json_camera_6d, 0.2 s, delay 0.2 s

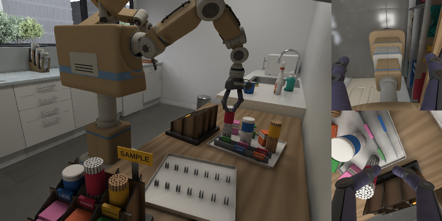R 292 -5 901, -4 94 33, -93 9 -37, 18, tips 0 -18 146, 0 17 146. L -129 -284 1312, -3 95 32, 85 19 -49, 126, tips 0 75 146, 0 -74 147. Base. Camera 1309, 3 -95 -32
{"right": {"position": [0.292, -0.005, 0.901], "rotation": [0.373, 0.325, -0.869, -0.927, 0.088, -0.365], "gripper": 0.018, "thumb": [0.000, -0.018, 0.146], "index": [0.000, 0.017, 0.146]}, "left": {"position": [-0.129, -0.284, 1.312], "rotation": [0.525, -0.260, 0.811, 0.851, 0.191, -0.489], "gripper": 0.126, "thumb": [0.000, 0.075, 0.146], "index": [0.000, -0.074, 0.147]}, "base": [0.000, 0.000, 0.000]}

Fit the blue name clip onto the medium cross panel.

{"right": {"position": [0.325, 0.082, 0.873], "rotation": [0.724, 0.240, -0.647, -0.689, 0.216, -0.691], "gripper": 0.018, "thumb": [0.000, -0.018, 0.145], "index": [0.000, 0.017, 0.147]}, "left": {"position": [-0.128, -0.284, 1.312], "rotation": [0.525, -0.261, 0.810, 0.851, 0.191, -0.490], "gripper": 0.126, "thumb": [0.000, 0.075, 0.146], "index": [0.000, -0.074, 0.147]}, "base": [0.000, 0.000, 0.000]}
